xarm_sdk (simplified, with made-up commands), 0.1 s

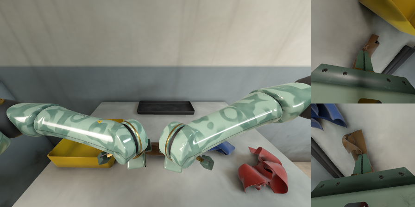R 465 -59 876, 47 -3 -88, -86 20 -46, 2. L 472 56 876, 46 -3 -89, 88 14 45, 2. Base. Head 0 32. Camera 226 0 1244, 85 0 -52, 0 -100 0
right.set_servo_cartesian([464.8, -59.2, 875.5, -152.4, 3.9, -101.1])
right.set_gripper_position(15)
left.set_servo_cartesian([471.6, 56.3, 875.9, 152.8, 5.4, 96.6])
left.set_gripper_position(13)
base.move(0.0, 0.0, 0.0)
head.move(0.0, 31.6)

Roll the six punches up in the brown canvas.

right.set_servo_cartesian([462.9, -59.1, 875.0, -152.1, 4.0, -101.1])
right.set_gripper_position(3)
left.set_servo_cartesian([470.7, 56.2, 875.2, 152.6, 5.4, 96.6])
left.set_gripper_position(22)
head.move(-0.1, 31.6)
